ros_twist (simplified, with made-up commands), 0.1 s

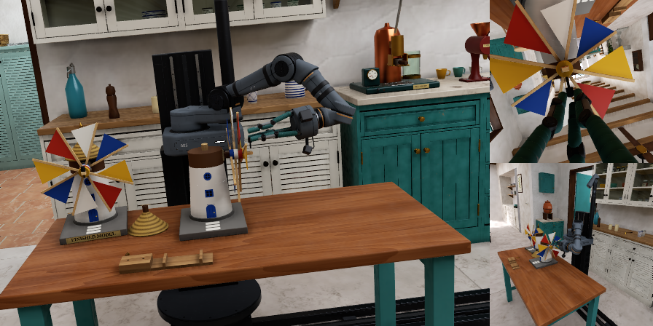R 449 200 261, 13 -98 -12, 85 17 -50, 16. Base. Camera 2079 52 583, -97 7 -24, 9 99 -9

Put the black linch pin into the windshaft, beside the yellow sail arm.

twist: {linear: {x: 0.003, y: -0.020, z: -0.017}, angular: {x: -0.03, y: 0.05, z: 0.00}}
gripper: {position: 0.011}
cmd_vel: {linear: {x: 0.000, y: 0.000}, angular: {z: 0.00}}
